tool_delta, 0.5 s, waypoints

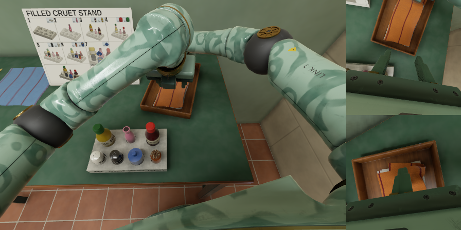R 45 474 600, 11 87 49, 98 -1 -21, 0. L -2 321 330, 4 91 42, 100 -1 -9, 56. Base. Head -15 56. Camera 1327, 0 83 56, 100 0 0

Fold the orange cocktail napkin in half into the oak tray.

R496499511500500499500 L494499493500499500500 B500500500
